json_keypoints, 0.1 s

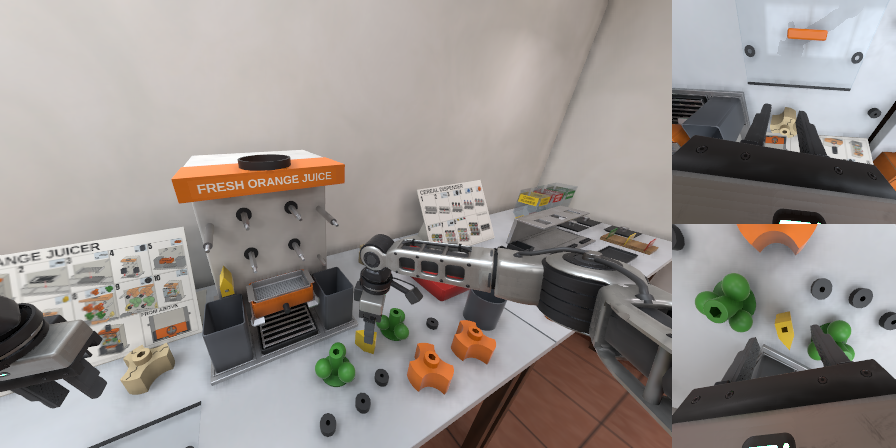R 516 -133 87, 0 -1 -100, -91 41 -1, 72. L 352 341 194, 15 1 -99, -15 99 -2, 36. Base. Camera 132 -8 543, 90 -8 -42, -9 -100 0
{"right": {"points": [515.6, -132.2, 207.3, 558.1, -152.0, 87.6, 474.2, -114.2, 86.9]}, "left": {"points": [333.9, 340.4, 312.4, 347.7, 368.6, 193.2, 356.2, 313.5, 194.3]}, "base": [0.0, 0.0, 0.000]}

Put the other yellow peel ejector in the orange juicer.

{"right": {"points": [515.5, -132.1, 202.7, 558.0, -152.0, 83.1, 474.1, -114.2, 82.4]}, "left": {"points": [333.9, 340.4, 312.3, 347.7, 368.5, 193.2, 356.2, 313.4, 194.2]}, "base": [-0.1, 0.0, 0.000]}
